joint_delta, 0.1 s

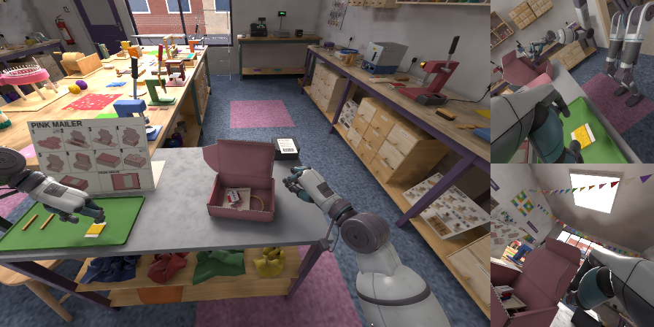R joints 14 23 -1 132 48 -33 -18, 617 -147 139, 68 40 -62, 54 30 78, 0, tips 20 48 154, 25 64 155, 9 54 93. L joints 44 84 -35 99 120 -73 -89, 517 515 62, 1 0 -100, 2 100 0, 34, tips 23 -21 137, 23 -95 139, 9 -54 93. Torso joints 482. Base. Head 0 42. Camera 198 0 602, 74 0 -67, 0 -100 0

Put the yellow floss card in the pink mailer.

R500500500500500500500501t501503499i500500500m500500500 L495494497495495505495499t500500500i500500500m500500499 B500500500
